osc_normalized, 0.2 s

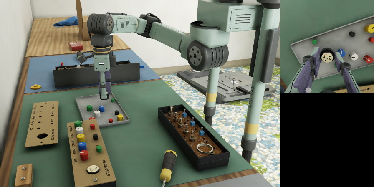R 586 -95 63, 0 0 -100, 29 96 0, 34. Base. Camera 754 891 487, -27 -88 -40, -95 30 -1

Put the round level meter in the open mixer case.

[-0.098, 0.216, 0.090, 0.002, -0.002, 0.271, 1.00, 0.000, 0.000, 0.000]
